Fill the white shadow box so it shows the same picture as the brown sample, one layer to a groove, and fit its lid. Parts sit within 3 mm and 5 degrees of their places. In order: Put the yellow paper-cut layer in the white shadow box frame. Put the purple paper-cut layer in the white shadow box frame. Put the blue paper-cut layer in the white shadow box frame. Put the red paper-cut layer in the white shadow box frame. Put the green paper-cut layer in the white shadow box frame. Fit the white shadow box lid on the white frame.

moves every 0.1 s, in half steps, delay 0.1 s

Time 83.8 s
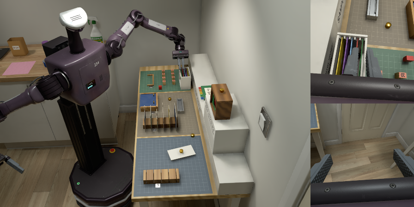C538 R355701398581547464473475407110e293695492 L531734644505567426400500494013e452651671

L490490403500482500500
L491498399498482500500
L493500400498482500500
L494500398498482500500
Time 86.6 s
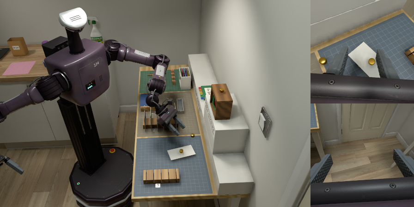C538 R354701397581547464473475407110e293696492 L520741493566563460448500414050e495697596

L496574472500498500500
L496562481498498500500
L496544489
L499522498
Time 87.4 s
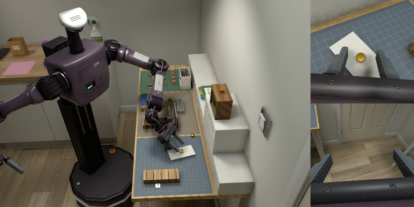C538 R354701398581546464473475407110e293696492 L519757486568563461450500413050e494698590

L504510499
L511522498
L510526500
L504524501500500500460
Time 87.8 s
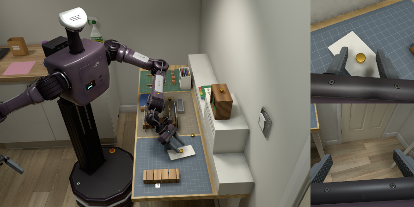C538 R354701398581547464473475407110e293696492 L521761485568563461450500413050e494698589

L500516502500500500460
L497508503500500500460
hold
hold
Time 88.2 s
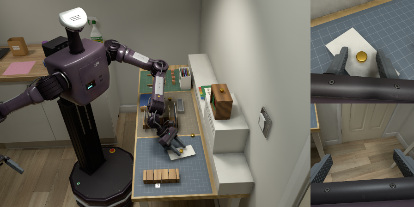C538 R354701398581547464473475407110e293696492 L521764485568563462451500413050e493699589

L500498502500500500460
L500498502500500500471
hold
hold
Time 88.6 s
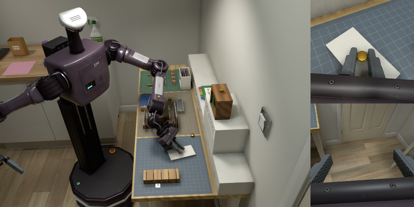C538 R354701398581547464473475407110e293696492 L521764485568563462451500413019e493699589

hold
hold
L501498504
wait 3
Le498508501
Le491530512
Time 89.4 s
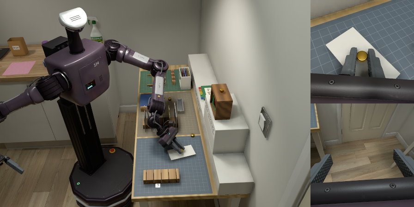C538 R354701398581547464473475407110e293696492 L521764486568563462450500413019e493699589

Le485548521
Le480552522
Le477548519
L500498502e475546517
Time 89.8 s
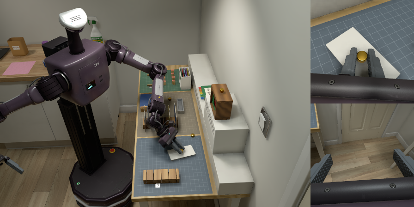C538 R354701398581546464473475407110e293696492 L521764486567563462451500413019e489710594

Le474544514
Le471544510
L498492501e475534509
L499476504e486518505
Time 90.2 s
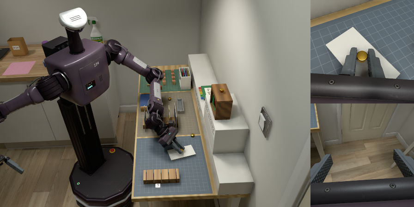C538 R354701398581547464473475407110e293696492 L521764486567563462451500413019e483719597

L501452504
L500426508
L499406512
L501398515
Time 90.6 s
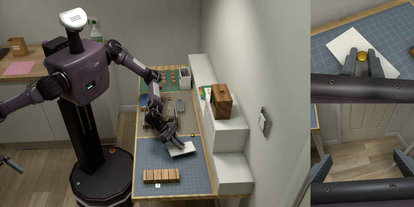C538 R354701398581547464473475407110e293696492 L521752487568563462450500413019e482721598

L501398521
L502402535500494500500
L505418559500486500500
L508446586498480500500
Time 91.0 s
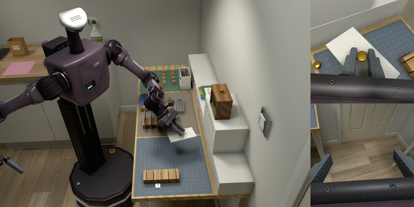C538 R354701398581546464473475407110e293696492 L522730493568563464453500412019e476726596

L510472605498476500500
L510492611500472500500
L510502611502472500500
L509506611500472500500e487504571
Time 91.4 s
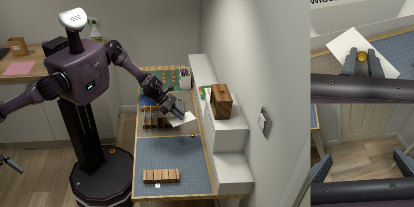C538 R354701398581546464473475407110e293696492 L524725515574563476470500405019e471731608

L508506613500472500500e486500575
L508506615500472500500e483500570
L508506615500470500500e478500567
L508506613500470500500e475496564
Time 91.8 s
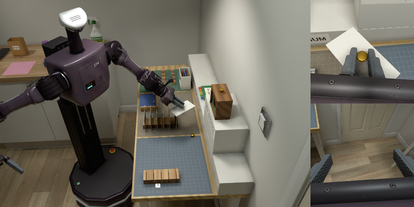C538 R354701398581546464473475407110e293696492 L526727539577563492490500401019e467732624

L508506613500472500500
L506506612500472500500
L506506612500472500500
L508506613500472500500
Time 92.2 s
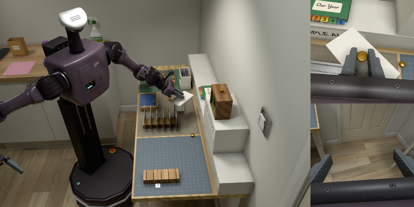C538 R354701398581546464473475407110e293695492 L527728563577563508511500401019e459731638

L508506613500472500500
L506506612500470500500
L506506612500472500500
L506506612500472500500
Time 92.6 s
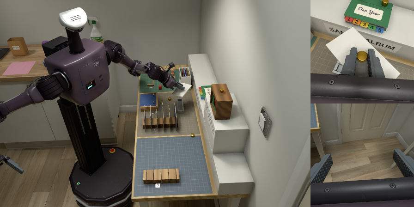C538 R354701398581546464473475407110e293695492 L529729588574563524531500405019e448729649

L504506614500472500500
L504506612500472498500
L505506610500472498500
L506506612502472500500
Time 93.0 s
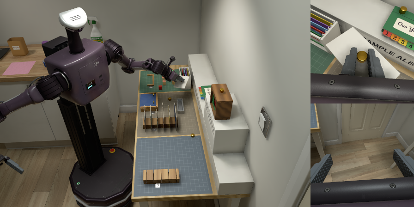C538 R354701398581546464473475407110e293695492 L530730612567563539550499414019e436727655

L505506610500472500500
L505506608500472500500
L504504597500474500500
L501504572500482500500
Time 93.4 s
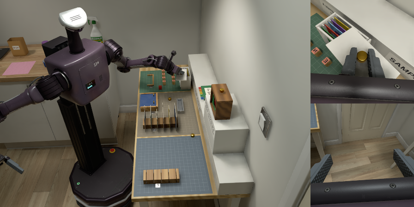C538 R354701398581546464473475407110e293695492 L531731636558563552567500426019e430728655

L500502545500490500500
L499500520
L501500504500498500500
L500500500
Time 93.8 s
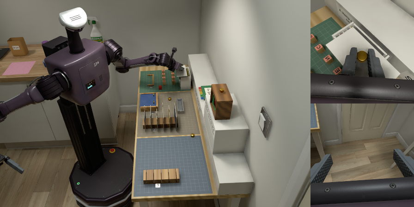C538 R354701398581546464473475407110e293695492 L531732644554563556572500431019e428728655

hold
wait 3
L500500500
hold
hold
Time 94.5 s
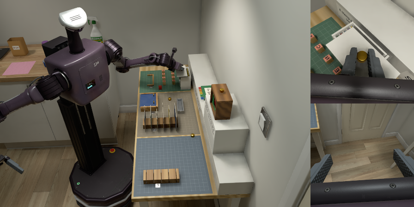C538 R354701398581546464473475407110e293695492 L531732643554563556572500431019e429728655

L510502519
L523504534
L531512542
L531520542
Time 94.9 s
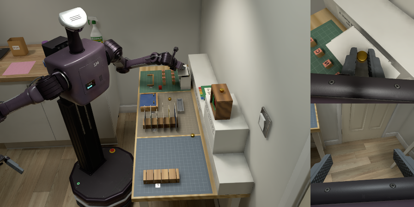C538 R354701398581546464473475407110e293695492 L536733649554563556572500431019e429728654

L520524529
L505524512
L500520502
L498514501
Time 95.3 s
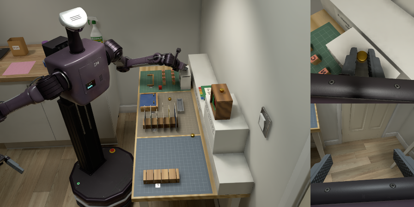C538 R354701398581546464473475407110e293695492 L538739653554563556572500431019e429726657

L500508502
hold
hold
L500500502500500500500
hold
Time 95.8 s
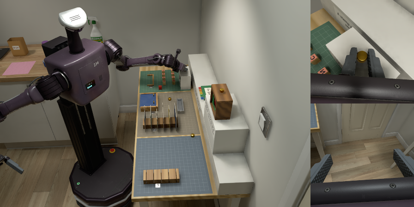C538 R354701398581546464473475407110e293695492 L538739653554563556572500431019e429725657

hold
hold
L500500502500500500531
hold
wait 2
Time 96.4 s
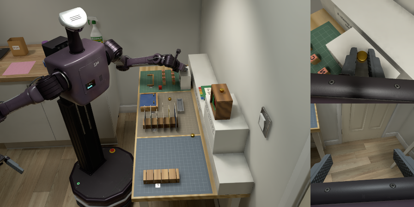C538 R354701398581546464473475407110e293695492 L538739653554563556572500431031e429725658

hold
hold
hold
L498488501
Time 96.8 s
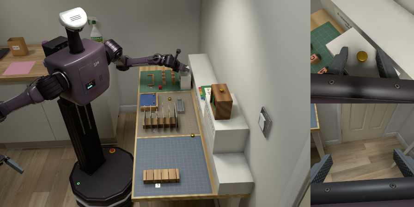C538 R354701398581546464473475407110e293695492 L538739653554563556572500431050e429725658

L496472499500500500530
L490454491
L480440481
L469434468
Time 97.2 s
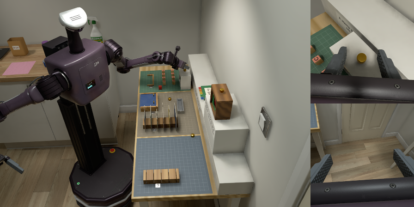C538 R354701398581547464473475407110e293695492 L536730651554563556572500431069e430730653

L459432457
L455434454
L455438456
L465452467e526504488
